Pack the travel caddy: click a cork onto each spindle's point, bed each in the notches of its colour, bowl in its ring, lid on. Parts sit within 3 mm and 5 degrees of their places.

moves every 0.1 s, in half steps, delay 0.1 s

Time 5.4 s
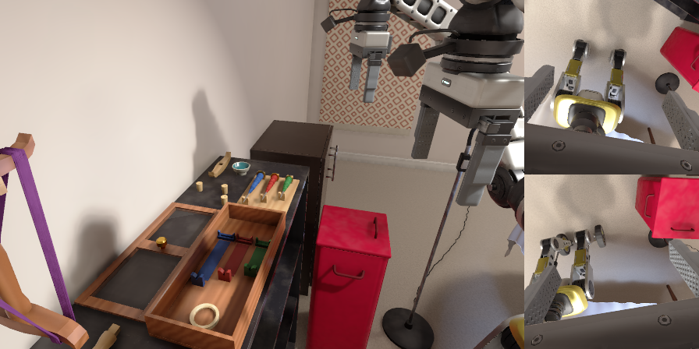C527 R556544427500600500502500600110e619523435 L557550339500600500502500600110e594514279

hold
R500494500 L500494500
R500480500e500482500 L500480500e500482500
R500464500e500464500 L500464500e500464500
R500456500e499456498 L500456500e500456500
R500454500e499458498 L500456500e501458502
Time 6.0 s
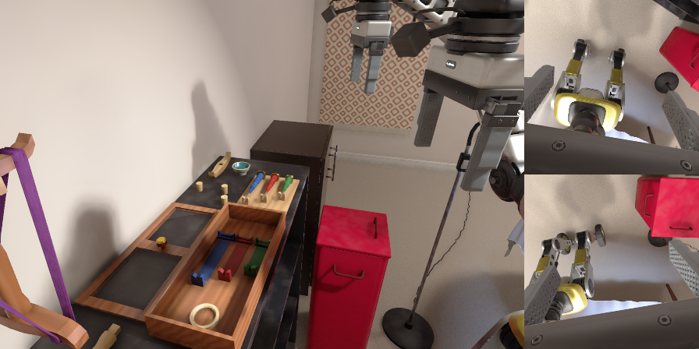C527 R556540427500600500502500600110e619519435 L557545339500600500502500600110e594510280

R500460500e500460500 L500460500e500460500
R500474500e503466505 L500472500e498464497
hold
hold
hold
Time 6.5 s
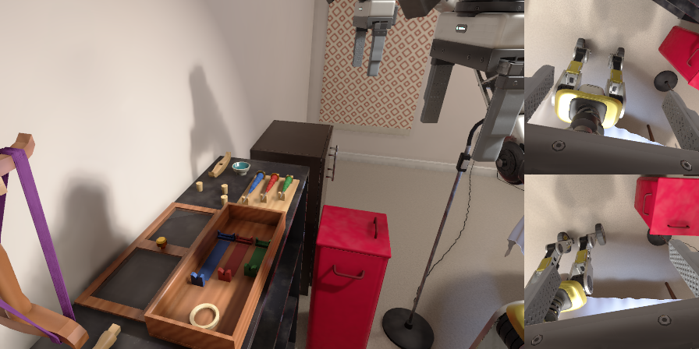C527 R556531427500600500502500600110e619510435 L557536339500600500502500600110e593500279

hold
hold
B502500501
B511500507
B526500517
B541501526
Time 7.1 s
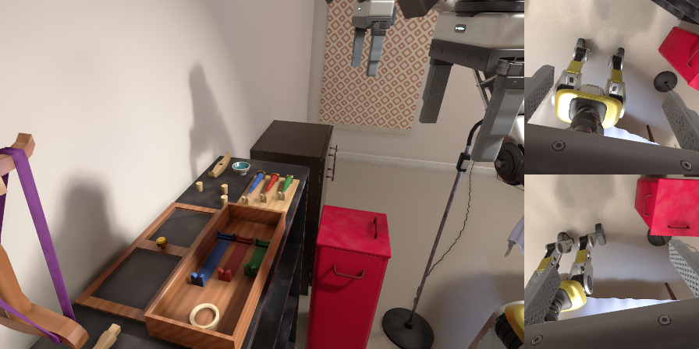C527 R556531426500600500502500600110e617510435 L557536339500600500502500600110e592501279

B551502532
R492502497 B553502534
B550501532
B541501527
R505498502 B528501519
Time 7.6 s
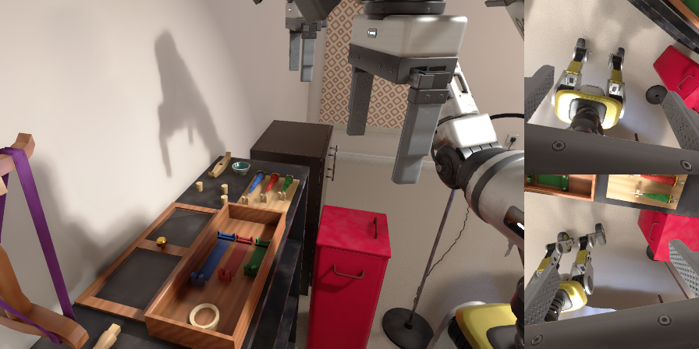C527 R517532414500600500490500599110e579510430 L529537327500600500489500599110e573501272

B512500508
hold
hold
hold
hold
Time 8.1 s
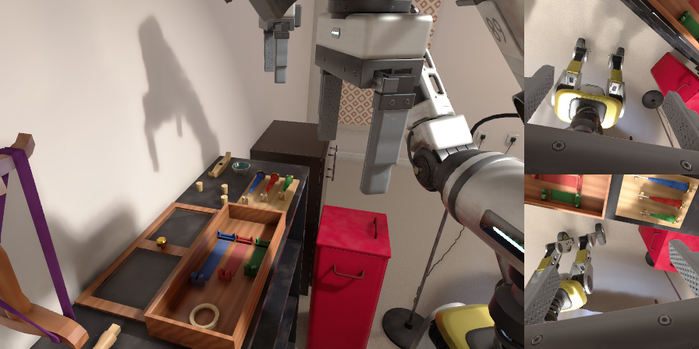C527 R507531410500600500486500599110e568510428 L522536323500600500486500599110e567501270

hold
hold
hold
hold
R500518506503514503460
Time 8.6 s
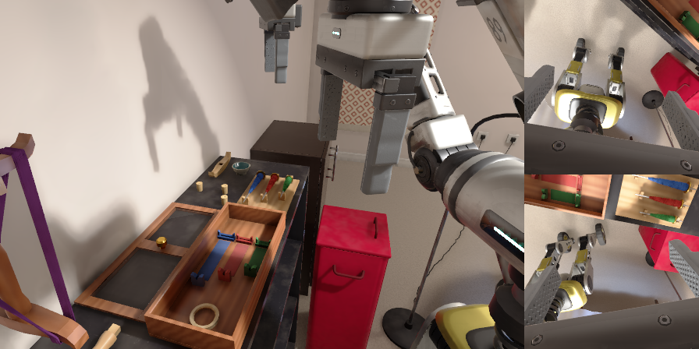C527 R507531410500600500486500599110e568510428 L522536323500600500486500599110e567501270

R503536514504528505460
R505542519505534507460
R504542522505536507460
R505544519505536507460
R505544519505536507500
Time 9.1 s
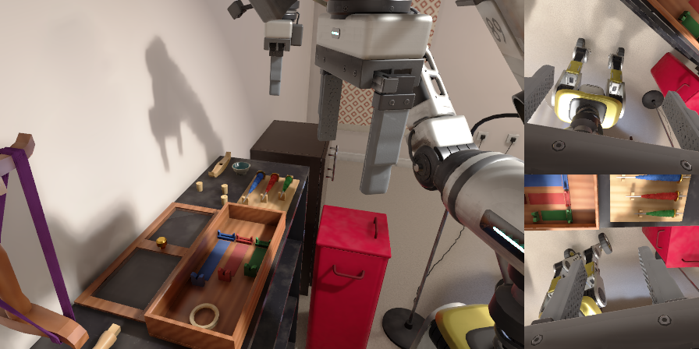C527 R508540414496600504511497599038e573513433 L522536323500600500486500599110e567501270

R505544519505536507500
R505544519507536506500
R505542519507536506500
R504542518505536507500
R504544518504536505500
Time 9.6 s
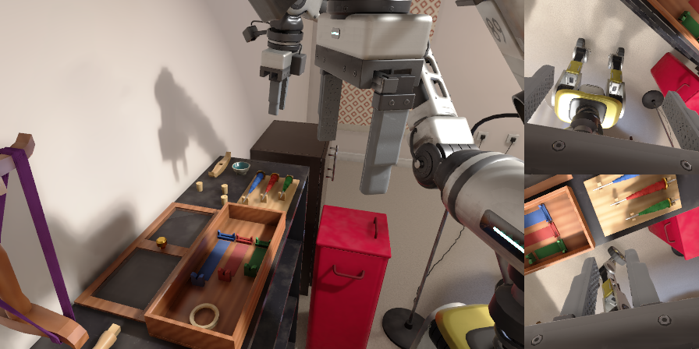C527 R509552419492599511545493589028e579517438 L522536323500600500486500599110e567501270

R505544519504536505500
R505544519504536505500
R506544517504536505500
R506544517504536505500
R506544517504536505500
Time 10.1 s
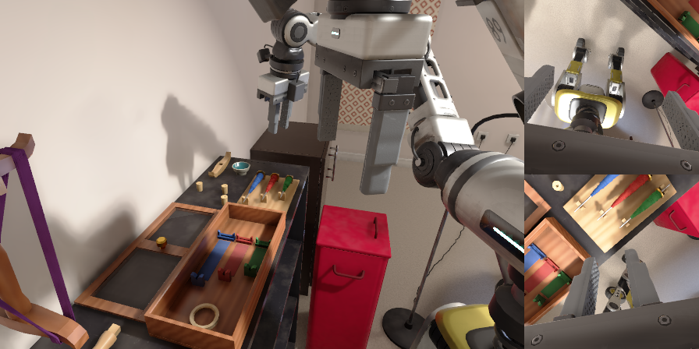C527 R510564424492598517570493571028e582519440 L522536323500600500486500599110e567501270

R506544517506536504500
R506544517506536504500
R506544517504536505500
R506544517504536505500
R506544515506536504500
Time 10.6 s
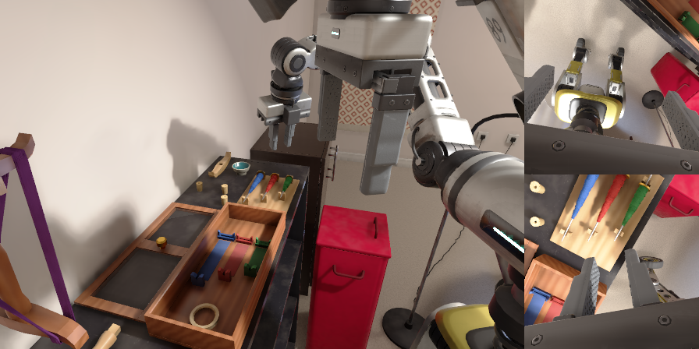C527 R512577429495597525592495539028e582520441 L522536323500600500486500599110e567501270

R506544515505536502500e488490490
R506546515505536502500
R507546514506536504500
R507546512506536504500
R506546511505536502500
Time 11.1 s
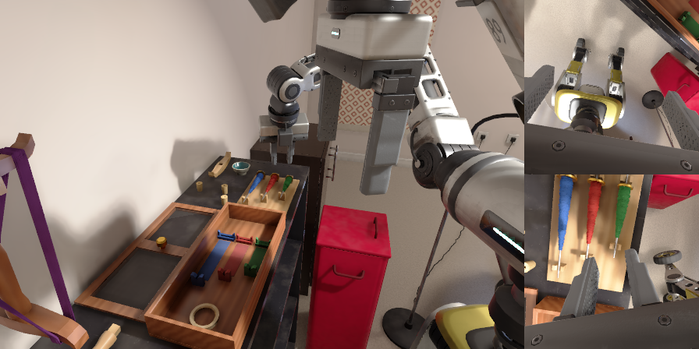C527 R514590433502595530600497504028e579519439 L522536323500600500486500599110e567501270

R504546511505536502500
R503544509505534502500
R504540505503526503500
R503532501501516502500
R500518500
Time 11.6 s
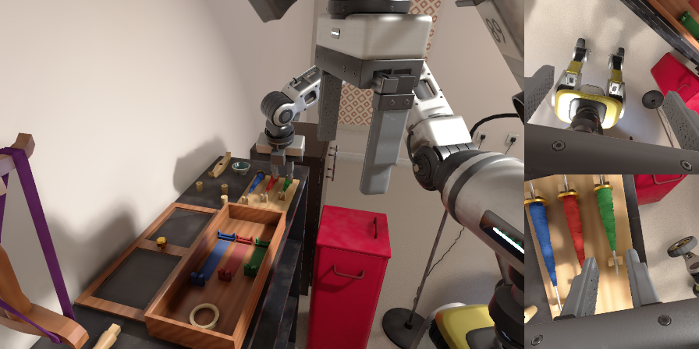C527 R515602436510594533596499473028e571519438 L522536323500600500486500599110e567501270

hold
R500500500
hold
R501500502
R505508513
R508516527
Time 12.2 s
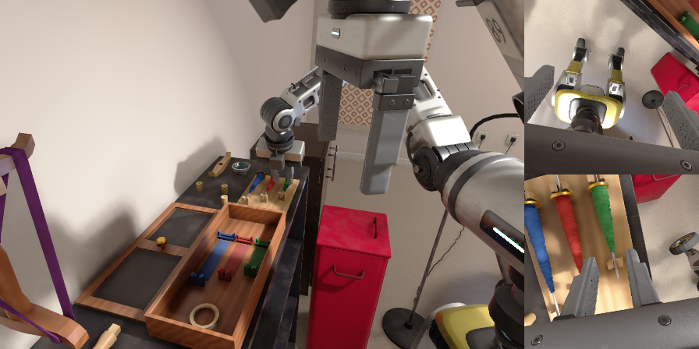C527 R515605436510594532595500470028e570520439 L522536323500600500486500599110e567501270

R508524527
R506530521
R504536511
R501538504
R500526500
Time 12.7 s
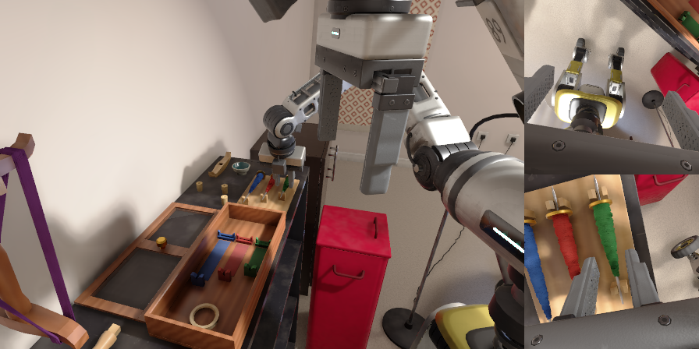C527 R517612442510594532595500470028e571524442 L522536323500600500486500599110e567501270

R500512500
R500504500
R500502500
hold
R500500500503500501472
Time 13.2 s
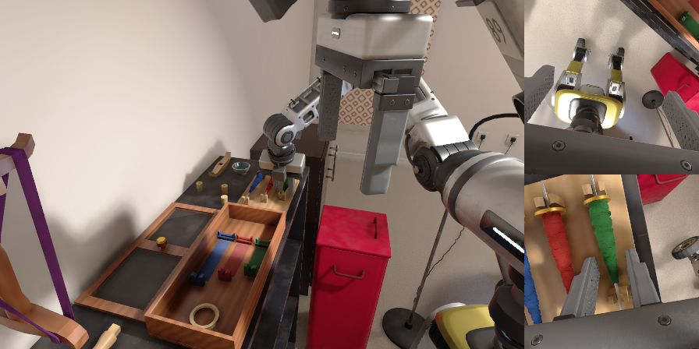C527 R517616442510594532595500470028e569525442 L522536323500600500486500599110e567501270

hold
hold
hold
hold
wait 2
Re509524520
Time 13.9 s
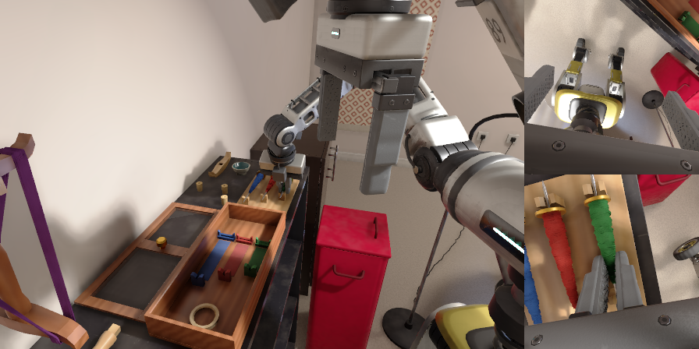C527 R517616442510594533595500470009e569525442 L522536323500600500486500599110e567501270

Re516544532
R500500500e516548532
Re515548529
R499484498e517538522
R500464500e516512509
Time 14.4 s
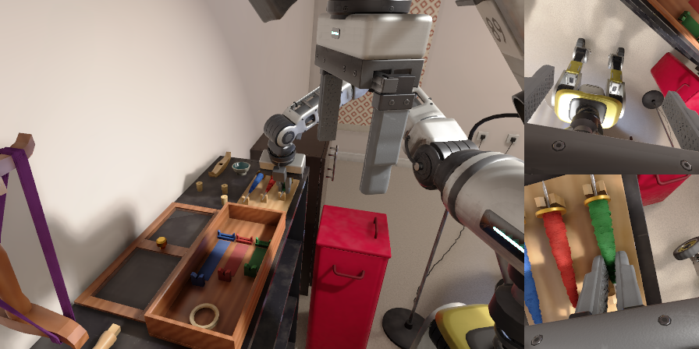C527 R517616442510594533595500470009e573535449 L522536323500600500486500599110e567501270

R499454498491500503500
R497456497480502509500
R492458496473504512500
R489460498469504514500
R485462499467504514500
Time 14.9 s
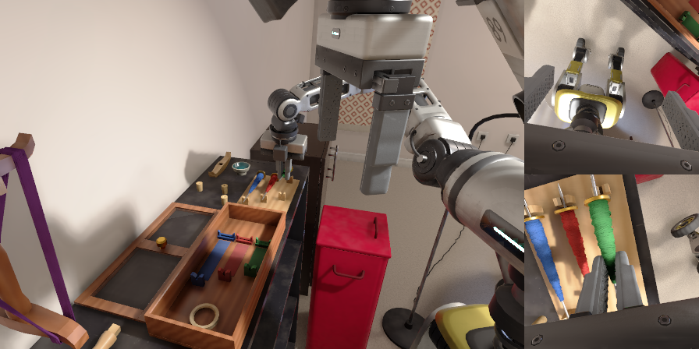C527 R516603441503598517595502468009e581536451 L522536323500600500486500599110e567501270

R481462501467504514500
R478462504468504516500
R476462505468504516500
R472464506467504514500
R469466507467504514500
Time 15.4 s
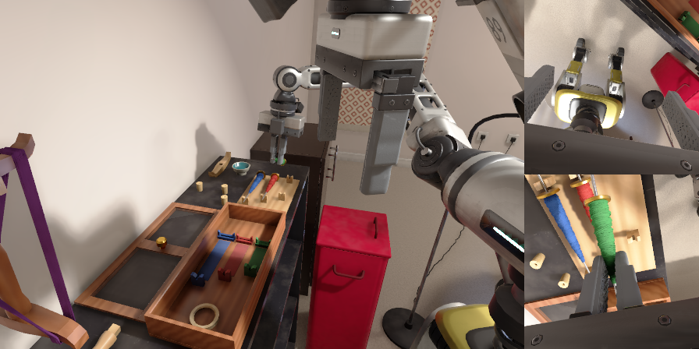C527 R510593442488598485593506464009e588540452 L522536323500600500486500599110e567501270

R465468509468504516500
R463470509468506516500
R461472510467506514500
R457474511467504514500
R453478511469504514500
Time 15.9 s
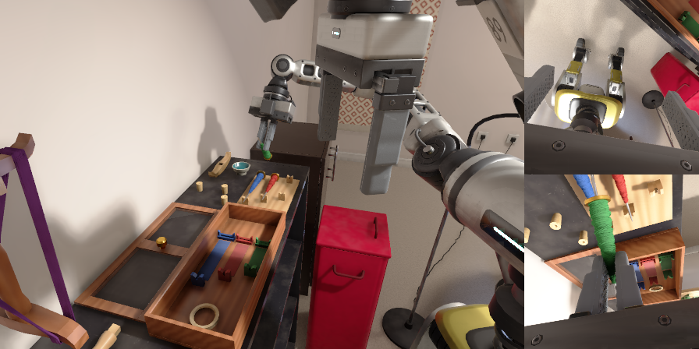C527 R500584444474586456590506458009e585548455 L522536323500600500486500599110e567501270

R451480512469504514500
R450484514468504516500
R446488516468506516500
R445494514467506514500
R445502512467506514500
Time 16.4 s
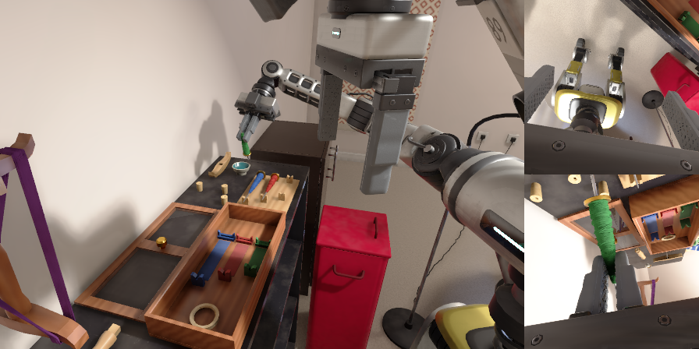C527 R486579448461563434588504452009e571566456 L522536323500600500486500599110e567501270

R445508507469506514500
R448514502469506514500
R456522495474506512500
R470528488482504509500
R485522488489502504500
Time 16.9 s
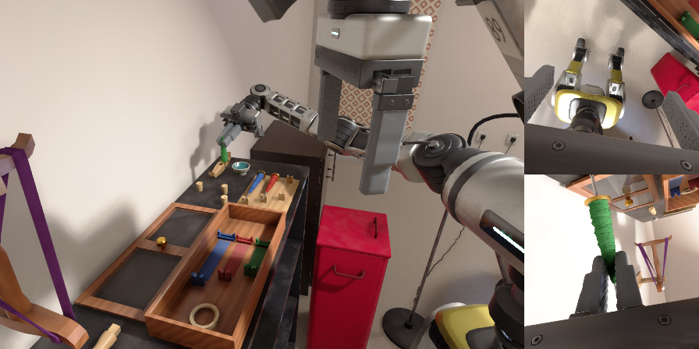C527 R473583449452539422585501448009e556578450 L522536323500600500486500599110e567501270

R493510494
hold
R499502498
hold
hold
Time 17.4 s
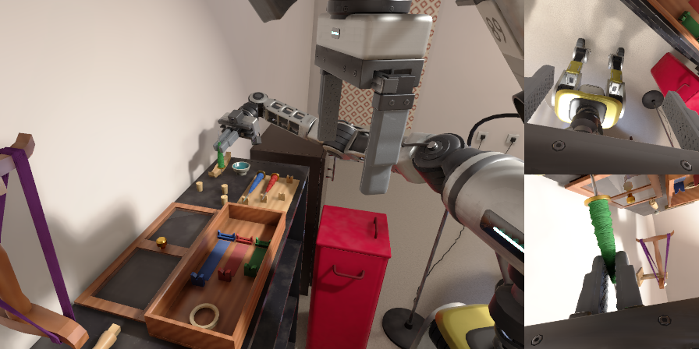C527 R471586447450534420585499447009e556581449 L522536323500600500486500599110e567501270

R505506492501500502500
R510514481
R510522481
R508524488
R504530494
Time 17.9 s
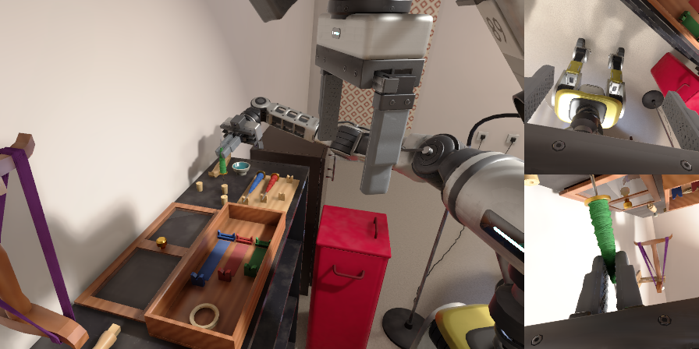C527 R473590444450534421585500447009e561583451 L522536323500600500486500599110e567501270

R501530497
R498520501502500499500
hold
hold
hold
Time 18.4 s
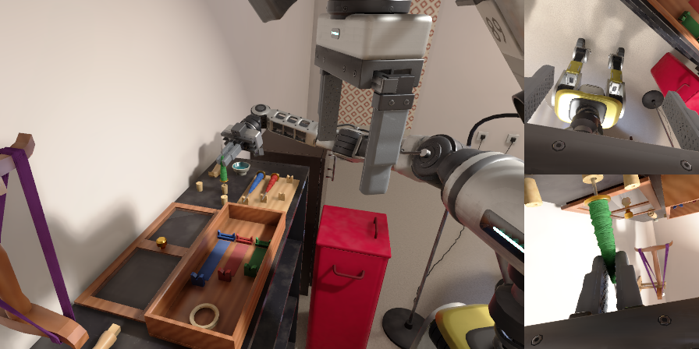C527 R473595443450535421585501447009e562585451 L522536323500600500486500599110e567501270

hold
R500512500
R500526500
R500530500501500497500
R501530502505500496500
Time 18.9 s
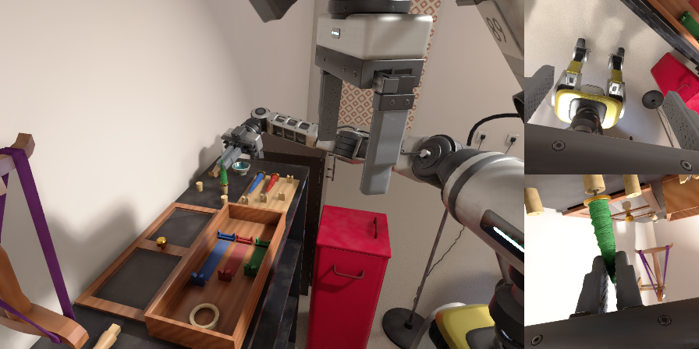C527 R473597443450534421585501447009e562586450 L522536323500600500486500599110e567501270

R499542503507498491500
R497552503508498488500
R497554503
hold
hold
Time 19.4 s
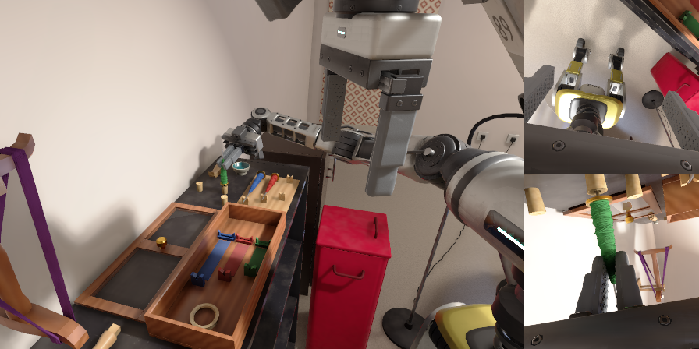C527 R473597444450535421585502447009e561586450 L523536322499600501486499599110e567501270

hold
R497558499507500485500
R496558501
R496560501
hold
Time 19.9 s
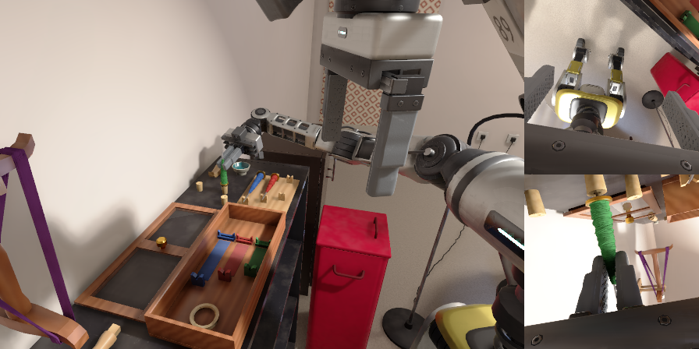C527 R473597444450535421585501447009e561586450 L523536322499600501486499599110e567501270

hold
R498544501507500489500
R500528500504500492500
R499514498500500496500
R499500498501500497500
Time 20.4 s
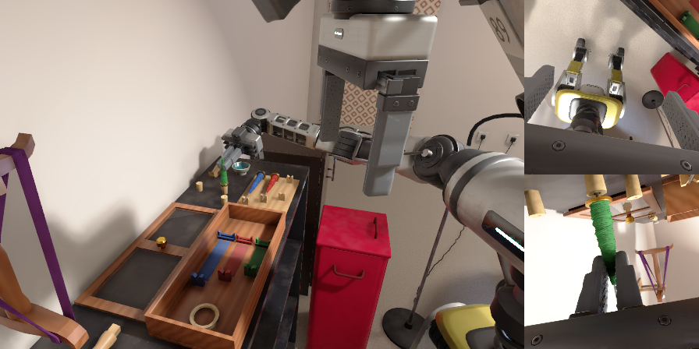C527 R473598444450535421585501447009e561586450 L522536323500600500486499599110e567501270

R500478496506498498500
R504456492511498496500
R508452480521496492500e509458514
R510460469529494487500
R511470460533494486500
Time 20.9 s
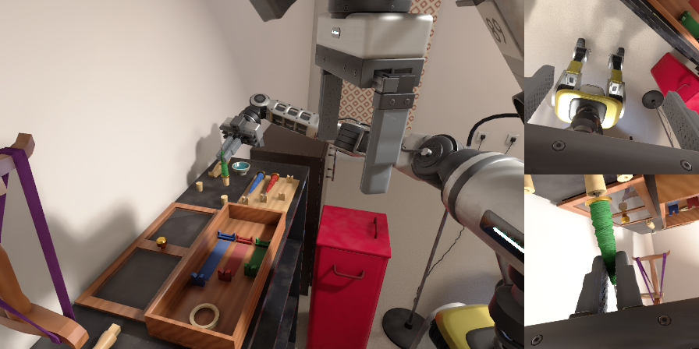C527 R474589440454547425586503449009e563581452 L522536323500600500486500599110e567501270

R511474455533494486500
R512478451531494486500
R513480448531494486500
R515484448532494484500
R516486445532494484500
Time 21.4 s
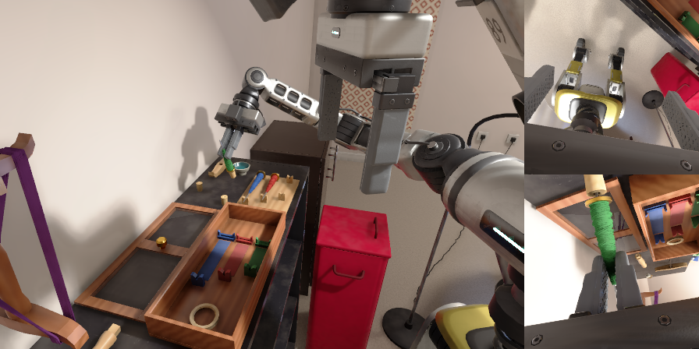C527 R477583427466574442589506456009e561575452 L522536323500600500486500599110e567501270

R515488443532494484500
R517490442531494484500
R518494440531494484500e455488476
R520496437532494482500e458474477
R521498435532496482500e454470472
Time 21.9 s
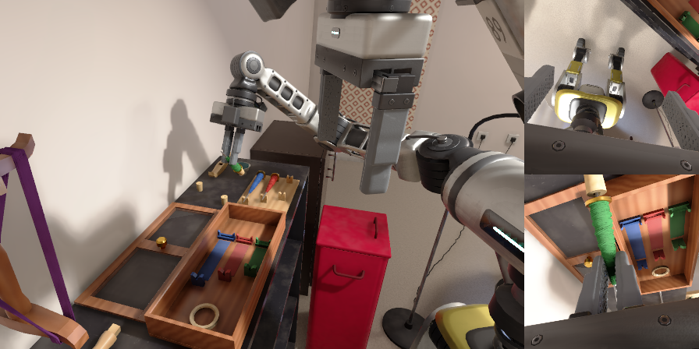C527 R482580411482592466593505462009e549574446 L522536323500600500486500599110e567501270

R522502432530494483500e458464473
R523508430529494481500e464446473 Le499496498
R525512429528494479500e468440471
R527520428528494479500e462442461
R527530428528492479500e459454453
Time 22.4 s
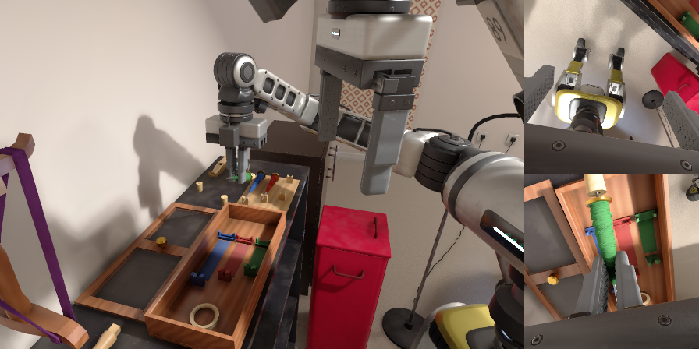C527 R489582392500600495595498468009e537562438 L522537323500600500486500599110e567501270

R528542430528492479500e457468448
R529552434528492479500e458476443
R526562443526490478500e461478442
R523568458522492479500e470478447
R515562477516494486500e479486461
